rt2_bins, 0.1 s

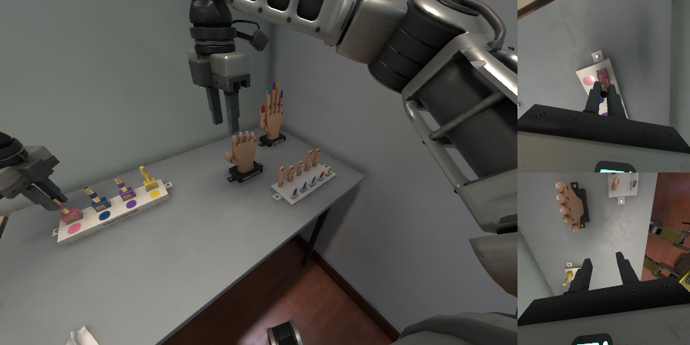R 470 -50 248, 0 0 -100, -87 -50 0, 44. L 504 363 87, 0 -1 -100, 98 -19 1, 13. Base. Head -16 41. Camera 121 -24 402, 73 -21 -65, -27 -96 0

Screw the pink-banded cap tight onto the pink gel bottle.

0 128 128 128 128 128 128 154 128 128 128 128 128 83 255 128 128 128 128 128
